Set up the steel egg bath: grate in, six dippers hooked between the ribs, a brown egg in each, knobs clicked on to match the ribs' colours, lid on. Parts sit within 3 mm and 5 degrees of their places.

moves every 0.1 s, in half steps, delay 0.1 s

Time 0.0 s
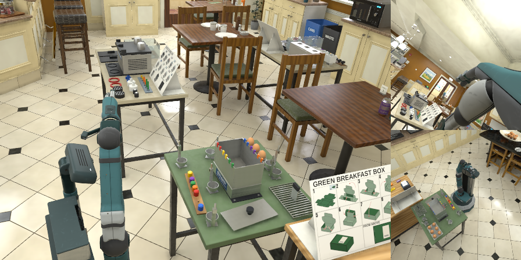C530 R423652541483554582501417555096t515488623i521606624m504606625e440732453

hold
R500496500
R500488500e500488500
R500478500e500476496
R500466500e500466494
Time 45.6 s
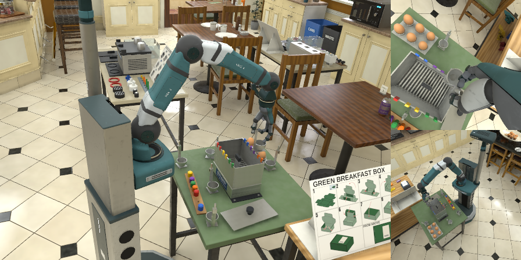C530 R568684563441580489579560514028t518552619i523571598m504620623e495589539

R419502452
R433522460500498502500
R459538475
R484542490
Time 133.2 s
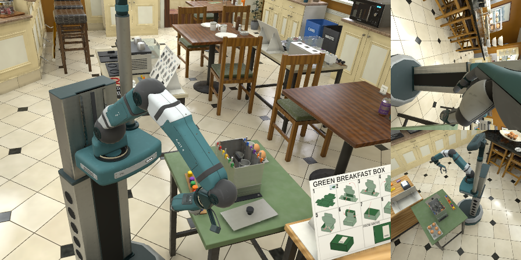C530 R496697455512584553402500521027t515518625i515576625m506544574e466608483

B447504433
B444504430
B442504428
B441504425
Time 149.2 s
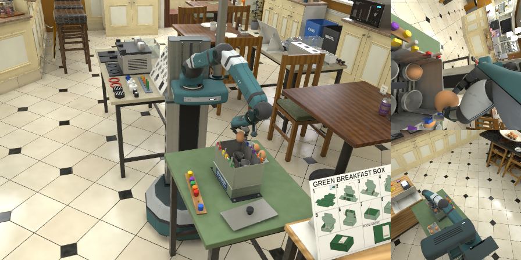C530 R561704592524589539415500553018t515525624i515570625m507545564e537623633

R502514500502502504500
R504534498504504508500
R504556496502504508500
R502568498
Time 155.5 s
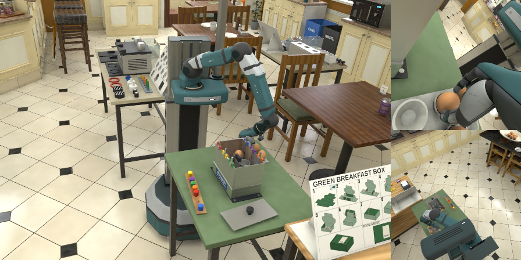C530 R577748630506599509417500555026t515518625i515576625m507543574e559625649

Rt500505500i500495500
Rt500500499i500498500
Rt501504499i501496499
Rt501508498i501493498m500500498
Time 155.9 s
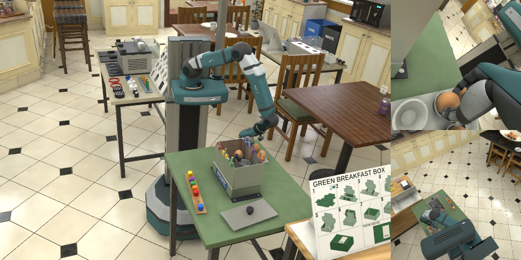C530 R577748630506599509417500555020t515522624i515571626m507543574e559625649

Rt501511498i501490498m500500497
Rm500500497
Rm500500497
Rt501510498m500500497
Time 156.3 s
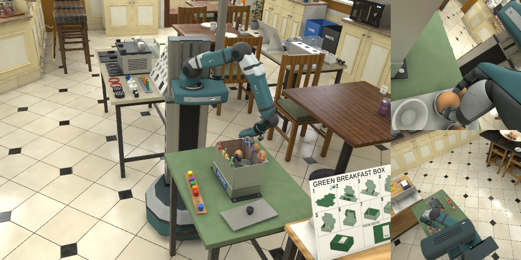C530 R577748630506599509417500555018t515524624i515570625m507543571e559625649

Rm500500497
Rm500500497
R500494500
R500482500m500500497
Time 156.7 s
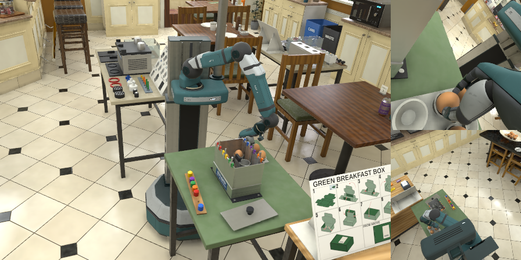C530 R577748630506599509417500555018t515524624i515570625m507543567e559625649

R498462500t501511498i502490498m500500497
R498440500
R500420498t500510498m500501498
R500404498
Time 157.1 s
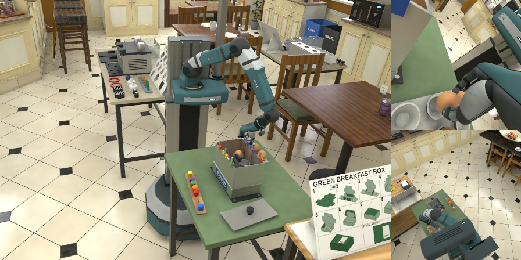C530 R577739630506599508417500556017t515524624i516570625m507544564e557620651

R498396490500502500500
R495396478500504500500
R491402462502508500500
R489408446502512500500
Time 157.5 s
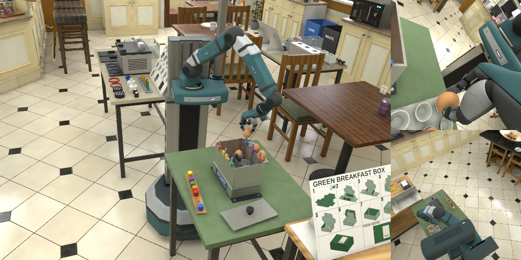C530 R576717627507599508418501557018t515524624i516570625m507544563e550608656

R486420432500516502500
R486432420500518502500
R484442412500518500500
R484450408500518500500
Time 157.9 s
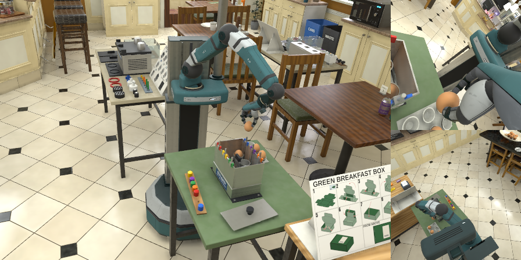C530 R573701612507599508425500566018t515524624i516570625m507544563e543605653

R482452406500518500500
R484456406500516502500t502510498m500501500
R484466402500516500500
R484484400500516500500
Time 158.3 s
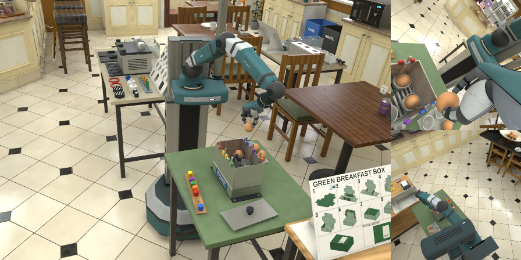C530 R569691593508599507434500575018t515524624i516570625m507545563e540612643

R486516414500514500500
R491556440
R495576470498504500500
R500566490498502500500
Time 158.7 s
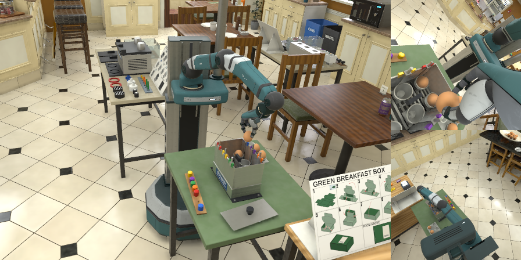C530 R566696577509599507440499580018t516524624i516570625m507545563e540629631

R502542498
hold
hold
hold
